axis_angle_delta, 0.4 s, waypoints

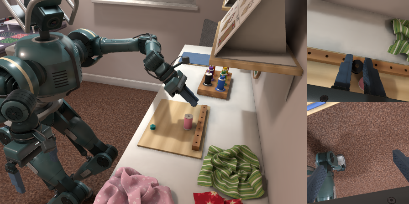R 336 -423 59, 0 0 -100, 0 -100 0, 110. L 644 41 107, 76 5 -64, 7 -100 0, 18. Base. Camera 793 -769 571, -31 81 -50, 93 37 3

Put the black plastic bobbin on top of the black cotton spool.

right position: 0.0 0.0 0.0; rotation: -1.00 -0.08 0.05 0.1
left position: -2.1 14.5 1.7; rotation: 0.21 0.05 -0.98 1.4; gripper: 1.5
base: 0.0 0.0 0.0
